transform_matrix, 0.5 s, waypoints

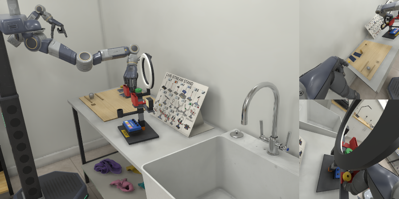R 529 -501 244, -1 0 -100, -63 -78 0, 32, tips 14 23 124, 24 70 125, 7 71 125, -10 40 62, -21 39 56. L 347 331 495, -8 -16 -98, -91 42 0, 62, tips 15 5 124, 15 -99 126, 6 -44 74, -10 -40 66, -21 -40 59. Base. Camera -224 -2049 828, 45 82 -36, 86 -50 -8
right matrix: 0.779 -0.627 -0.007 0.529 -0.627 -0.779 0.003 -0.501 -0.007 0.002 -1.000 0.244; gripper: 0.032; thumb: 0.014 0.023 0.124; index: 0.024 0.070 0.125; middle: 0.007 0.071 0.125; ring: -0.010 0.040 0.062; little: -0.021 0.039 0.056
left matrix: -0.414 -0.907 -0.078 0.347 -0.893 0.421 -0.159 0.331 0.177 0.004 -0.984 0.495; gripper: 0.062; thumb: 0.015 0.005 0.124; index: 0.015 -0.099 0.126; middle: 0.006 -0.044 0.074; ring: -0.010 -0.040 0.066; little: -0.021 -0.040 0.059
base: 0.000 0.000 0.000

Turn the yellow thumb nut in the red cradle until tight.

right matrix: 0.958 0.288 -0.004 0.527 0.288 -0.958 0.000 -0.502 -0.004 -0.001 -1.000 0.243; gripper: 0.035; thumb: 0.015 0.022 0.124; index: 0.024 0.071 0.125; ring: -0.010 0.040 0.066; little: -0.021 0.039 0.059
left matrix: -0.414 -0.907 -0.078 0.347 -0.893 0.421 -0.160 0.331 0.178 0.003 -0.984 0.495; gripper: 0.061; middle: 0.006 -0.043 0.073
